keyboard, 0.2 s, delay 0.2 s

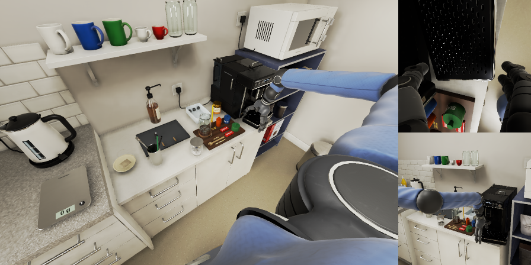R 375 701 848, -14 97 21, 53 25 -81, 148, tips 0 -86 177, 15 85 178, -15 84 178. Base. Head -34 44. Camera 741, 0 69 72, 100 0 0

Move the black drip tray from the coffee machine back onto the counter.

> d12 f7 w8 q2 x1
